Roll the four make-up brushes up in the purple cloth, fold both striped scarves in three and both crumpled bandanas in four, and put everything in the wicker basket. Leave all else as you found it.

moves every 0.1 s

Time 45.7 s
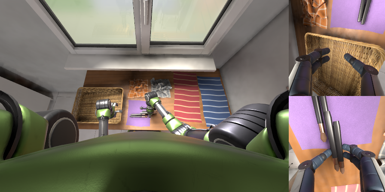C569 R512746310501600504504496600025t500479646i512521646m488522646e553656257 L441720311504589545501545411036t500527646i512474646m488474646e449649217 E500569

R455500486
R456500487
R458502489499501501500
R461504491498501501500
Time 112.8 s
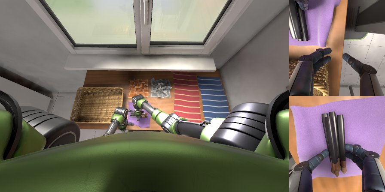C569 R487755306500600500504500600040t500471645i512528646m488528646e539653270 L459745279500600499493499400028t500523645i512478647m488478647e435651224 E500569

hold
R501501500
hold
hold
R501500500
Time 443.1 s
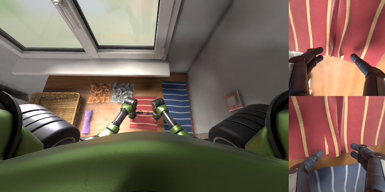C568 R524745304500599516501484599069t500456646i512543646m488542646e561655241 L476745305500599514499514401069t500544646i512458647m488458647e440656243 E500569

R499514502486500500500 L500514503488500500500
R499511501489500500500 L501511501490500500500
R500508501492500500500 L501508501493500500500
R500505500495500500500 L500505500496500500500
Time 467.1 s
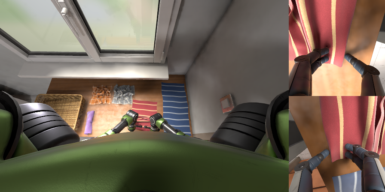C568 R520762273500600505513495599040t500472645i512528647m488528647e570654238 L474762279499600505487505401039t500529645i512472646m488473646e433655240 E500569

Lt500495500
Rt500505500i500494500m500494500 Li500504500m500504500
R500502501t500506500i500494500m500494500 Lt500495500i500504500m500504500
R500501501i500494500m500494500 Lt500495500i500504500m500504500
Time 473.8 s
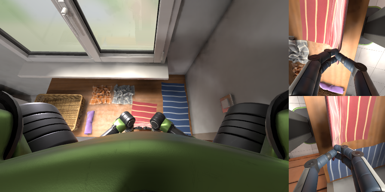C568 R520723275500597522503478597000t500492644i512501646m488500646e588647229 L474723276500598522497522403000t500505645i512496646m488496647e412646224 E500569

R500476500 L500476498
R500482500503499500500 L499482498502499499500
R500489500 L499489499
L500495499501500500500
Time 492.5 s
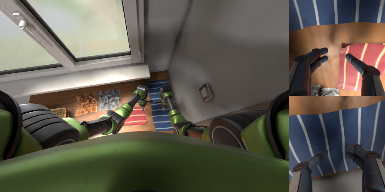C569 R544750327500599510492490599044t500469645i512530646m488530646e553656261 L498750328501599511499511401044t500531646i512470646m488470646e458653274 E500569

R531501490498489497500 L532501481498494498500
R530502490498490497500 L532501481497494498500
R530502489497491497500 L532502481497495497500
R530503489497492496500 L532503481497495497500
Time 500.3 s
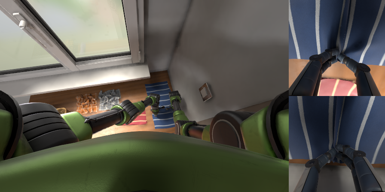C569 R569762319505600502467500594000t500490647i512505647m488502647e556656264 L525762313505600503514502401000t500510645i512498647m488497646e478644287 E500569

Rt500524487i500485492m500483491
Rt500525486i500484492m500482490
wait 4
R500502499
L498502498
hold
hold
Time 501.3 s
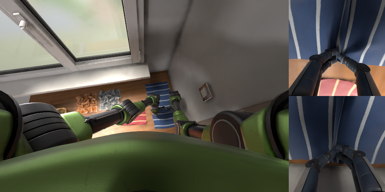C569 R569762319506600502467499594000t500491646i512503646m488502647e556656264 L526762314505600503514502401000t500510645i512497647m488497646e478643287 E500569

hold
hold
L498501498
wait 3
L498502498
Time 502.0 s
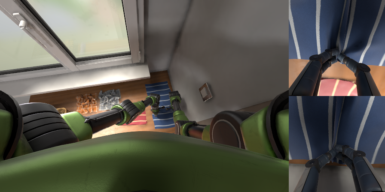C569 R569762319505600502467500594000t500491646i512503646m488502647e556656264 L526762313505600503514502401000t500510645i512497647m488497646e478643287 E500569

hold
hold
hold
R500497499501500500500 L498498499
R500491499502500500500 L497492498501501500500
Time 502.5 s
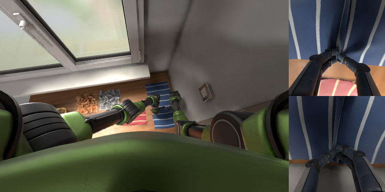C569 R569762319506600502467499594000t500491646i512503646m488502647e556656264 L526762314505600503514502401000t500510645i512497647m488497646e478644287 E500569

R500483498503500500500 L497483498502501501500
R500476498504500500500 L496475497504500501500
R499471497505500500500 L495470496505500501500
R499469497506500501500 L495469496506500501500
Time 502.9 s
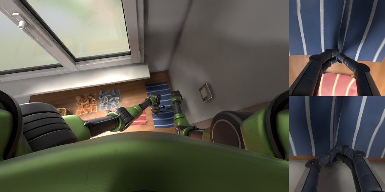C569 R568755318505600507467495594000t500491646i512503646m488502647e555656256 L525755313505600506514506401000t500510645i512497647m488498646e469650276 E500569

R499477497 L496477497
R500487498503500500500
hold
L498499499
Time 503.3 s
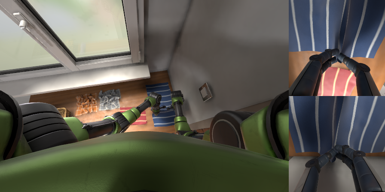C568 R568749319504599511467491594000t500491646i512503646m488502647e555656251 L525749313504599510514510401000t500510645i512497647m488498646e465652272 E500569

hold
hold
R499488497502500500500 L496489496502500501500
R498477496505499500500 L496478495505500501500
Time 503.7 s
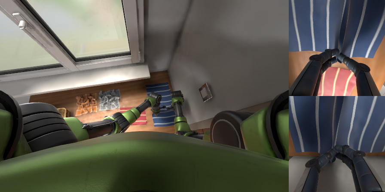C569 R568748318504599511467491594000t500491646i512503646m488502647e554656249 L525748313504599511514510401000t500510645i512497647m488498646e464653271 E500569

R498469495506499501500 L495469494506500501500
R498466494507499501500 L495466493507500501500
R497465493507500501500 L495465492507499502500
R497464491507500501500 L495465490507499502500
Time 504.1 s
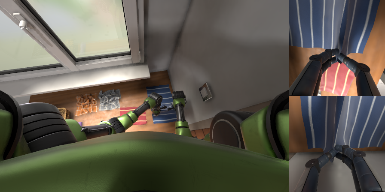C569 R567738317503598519467483593000t500491646i512503646m488502647e554656240 L524737311503598518514518403000t500510645i512497647m488498646e457655264 E500569

R497465488507500501500 L494465489507499502500
R497466485508499501500 L494466486507500502500
R497470482507499501500 L495470483507500502500
R498475480506499501500 L496475480506500501500
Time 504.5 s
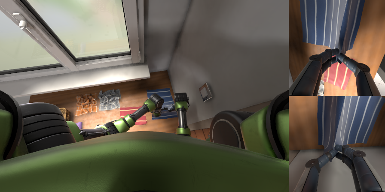C569 R566726313501596527467475591000t500491646i512503646m488502647e553653229 L523726308501596526514526404000t500510645i512497647m488498646e451656258 E500569

R500480475504500500500 L497481475505500501500
R501484470503500500500 L498485470
R502488466 L500488466
R503491464 L500492464
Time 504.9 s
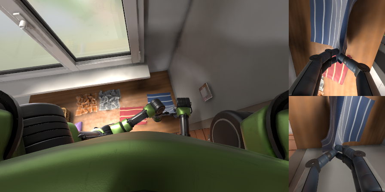C568 R566720304500595531467471590000t500491646i512503646m488502647e551650218 L523720299501595531514530406000t500510645i512497647m488498646e446656254 E500569

R504495464 L501495464
R504498465498500499500 L501498465498500500500
R505499467497500499500 L502499467497500500500
R505499470497500499500 L502500469496500500500
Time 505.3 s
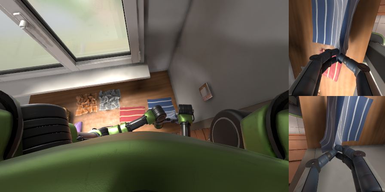C568 R567719293501596529466472590000t500491646i512503646m488502647e548645209 L524719287501596529514529405000t500510645i512497647m488498646e442656253 E500569

R504500475497501499500 L501500474
R503500481 L501500480497500500500
R502500488 L500500488
hold
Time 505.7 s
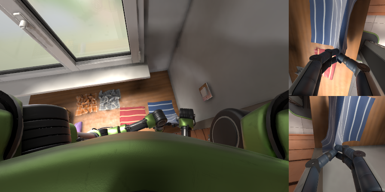C568 R568719286501596527467475591000t500491646i512503646m488502647e545642204 L525719280501596527514526405000t500510645i512497647m488498646e441656252 E500569

hold
hold
hold
hold
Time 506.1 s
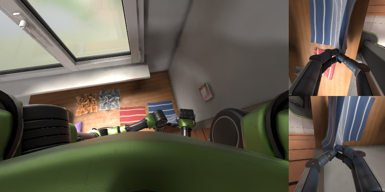C568 R568719285501596527467475591000t500491646i512503646m488502647e545642204 L525719280501597526514526404000t500510645i512497647m488498646e441656252 E500569

hold
hold
hold
hold
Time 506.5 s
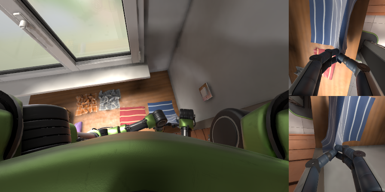C568 R568719285501596527467475591000t500491646i512503646m488502647e545642204 L525719280501597526514526404000t500510645i512497647m488498646e441656252 E500569

hold
hold
hold
hold
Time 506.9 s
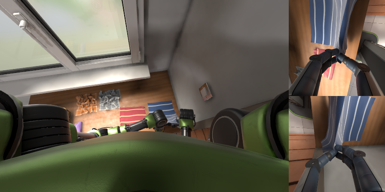C568 R568719285501596527467475591000t500491646i512503646m488502647e545642204 L525719280501597526514526404000t500510645i512497647m488498646e441656252 E500569

hold
hold
hold
hold
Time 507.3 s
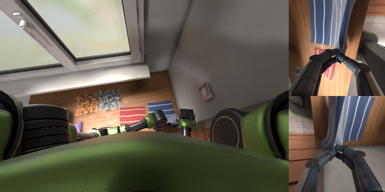C568 R568719285501596527467475591000t500491646i512503646m488502647e545642204 L525719280501597526514526404000t500510645i512497647m488498646e441656252 E500569

hold
hold
hold
R500499503 L497500503
R499499508 L496500508501500500500
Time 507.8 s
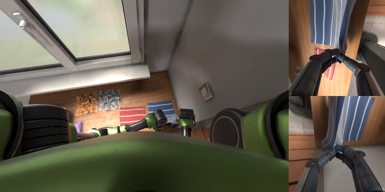C568 R568719285501596527467475591000t500491646i512503646m488502647e545642204 L525719280501597526514526404000t500510645i512497647m488498646e441656252 E500569

R497499514501500500500 L495500515502501500500
R496500519502500500500 L494500520502501501500
R496500522502501500500 L494500523502501501500
R495501523502501501500 L494501524502501501500
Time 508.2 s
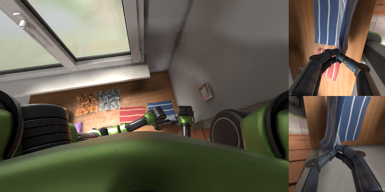C568 R567719291501596528467474591000t500491646i512503646m488502647e548644208 L524719286501596528513527405000t500510645i512497647m488498646e442656252 E500569

R495503523 L494503524
R495506521 L493506523
R496511520 L493512521
R496516519 L494517520499500501500
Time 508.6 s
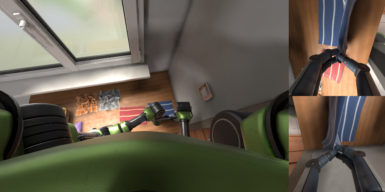C568 R565722299501596529468472591000t500491646i512503646m488502647e551648214 L522722295501596529513528405000t500510645i512497647m488498646e444656253 E500569

R496519519499500499500 L494520519
R496520519498500499500 L494520519498500500500
R497520519497500499500 L494520519498500500500
R497519519497500499500 L495519519497500499500
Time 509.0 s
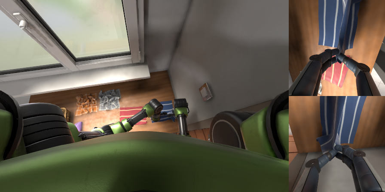C568 R564729305501596527468475591000t500491646i512503646m488502647e553651222 L521729301501596526513526404000t500510645i512497647m488498646e447656255 E500569

R497519519497501499500 L495519519497501499500
R496519519496501499500 L494519518496501500500
R496519519 L494519519496500500500
R497518518496500499500 L494519519497500500500
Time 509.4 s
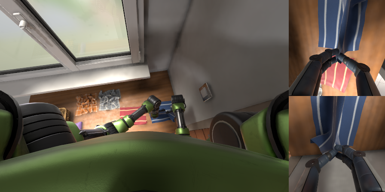C569 R563736312502597523469479593000t500491646i512503646m488502647e555654231 L519735307502598522513521403000t500510645i512497647m488498646e451656259 E500569

R497518518496500499500 L494519519497500499500
R497518518496500499500 L494519518497500499500
R496519518496500499500 L494519518496500500500
R496519519496500499500 L494519518496500500500
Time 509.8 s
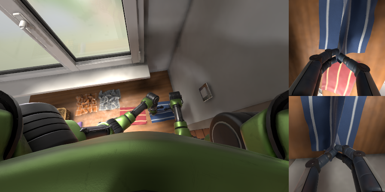C569 R561742318503598518468484594000t500491646i512503646m488502647e555656242 L518742314503598518513517402000t500510645i512497647m488498646e455655264 E500569

R496518519496500499500 L495519519495501500500
R497518519496500499500 L494519519495501499500
R497518519495501499500 L494519518495501499500
R497518519495501499500 L494519518496500499500
